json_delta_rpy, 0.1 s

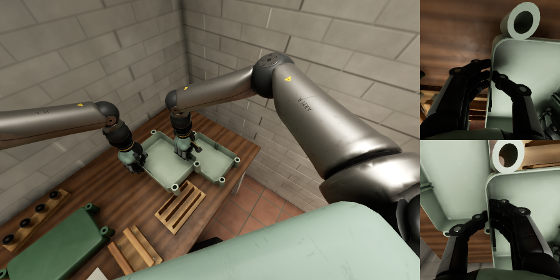R 559 -36 113, 0 1 -100, -58 82 1, 0, tips 0 -8 144, 23 6 146, 0 6 146, -23 6 146. L 556 179 113, 0 1 -100, 58 -81 0, 0, tips 0 8 144, 23 -6 145, 0 -6 145, -23 -6 146. Base. Camera 130 -20 753, 59 -17 -79, -28 -96 0

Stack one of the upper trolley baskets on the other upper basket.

{"right": {"position": {"x": 1.4, "y": -19.7, "z": 1.6}}, "left": {"position": {"x": 1.0, "y": -20.3, "z": 1.8}}}
